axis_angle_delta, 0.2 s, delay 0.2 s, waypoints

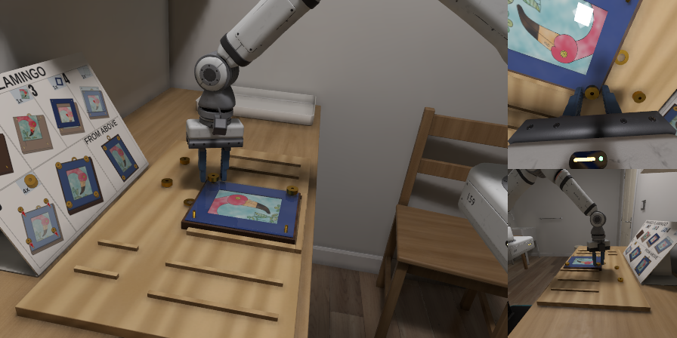R 668 -125 57, 0 -1 -100, 94 35 0, 34. Camera 543 618 444, 5 -90 -44, -99 -9 8

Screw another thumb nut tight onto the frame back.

position: 0.0 0.0 0.0; rotation: 0.00 0.00 1.00 44.9
